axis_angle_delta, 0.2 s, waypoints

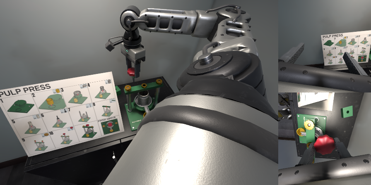R 338 -412 243, 1 0 -100, 93 -38 1, 53. L 424 150 424, 69 -61 -39, -72 -63 -30, 110. Base. Head -57 47. Camera 83 -67 559, 37 -57 -73, -84 -54 0

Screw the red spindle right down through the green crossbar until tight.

right position: -3.5 0.2 2.3; rotation: 0.03 0.01 1.00 7.5; gripper: 4.9
left position: 0.0 0.0 0.0
base: 0.0 0.0 0.0
